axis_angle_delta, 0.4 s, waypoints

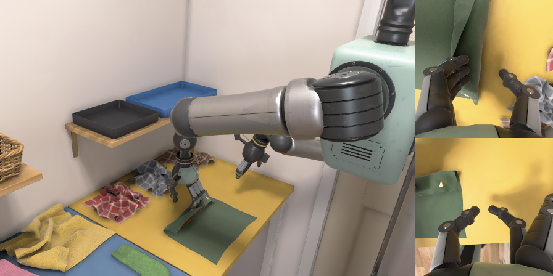R 449 -208 904, 34 0 -94, 0 -100 0, 16, tips 0 -18 145, 23 103 129, 0 16 146, -23 103 129. L 551 5 846, -5 -1 -100, 99 9 -5, 56, tips 0 38 145, 23 -36 147, 0 -36 147, -23 -36 147. Base. Camera -24 854 1549, 47 -79 -41, -84 -54 8

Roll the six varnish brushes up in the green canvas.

right gripper: 1.6; thumb: 0.0 -0.1 0.0; index: 0.0 0.1 0.0; middle: 0.0 0.0 0.0; ring: 0.0 0.0 0.0
left position: -1.8 -0.1 -0.3; rotation: -0.13 0.99 -0.01 3.1; gripper: 5.6; thumb: 0.0 0.0 0.0; middle: 0.0 0.0 0.0; ring: 0.0 0.0 0.0
base: 0.0 0.0 0.0
